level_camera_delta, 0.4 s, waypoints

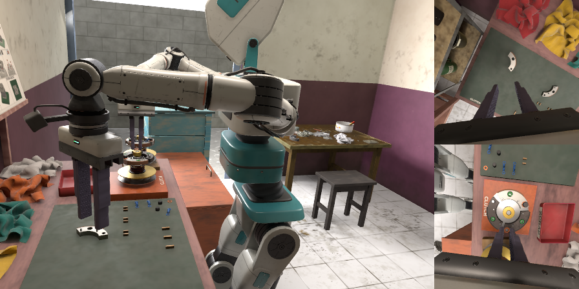R -277 372 1159, 0 100 0, -97 0 -23, 15. L -213 321 548, 0 100 0, -79 0 61, 44. Base. Camera 1368, 2 29 96, 100 -7 0

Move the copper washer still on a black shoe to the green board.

R494474441501501500485 L500500500 B500500500
